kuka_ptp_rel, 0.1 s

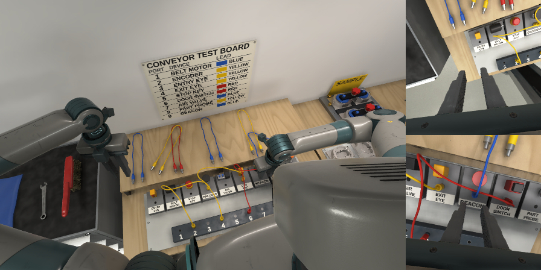R joints 54 42 -90 132 51 -89 86, 387 -165 968, 4 1 -100, 7 -100 0, 30. L joints 117 65 -121 127 102 -85 47, 427 361 1209, -16 3 -99, -17 -99 0, 30. Torso joints 935. Base. Camera 78 122 1861, 54 -7 -84, -23 -97 -6

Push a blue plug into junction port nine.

R: PTP_REL {A1 1.90, A2 0.88, A3 0.82, A4 -0.65, A5 4.10, A6 -0.19, A7 -4.14}
